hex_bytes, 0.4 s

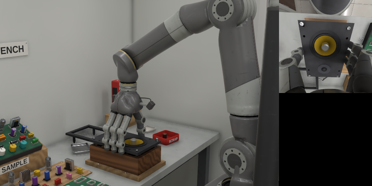R -38 443 1189, 0 100 0, -58 0 -81, 133, tips 0 -81 177, 30 76 179, 0 76 179, -30 76 179. Base. Camera 1341, 0 23 97, 100 -1 0

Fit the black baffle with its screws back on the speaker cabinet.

813805819800800800383800800800800800800800800800800800800800800800
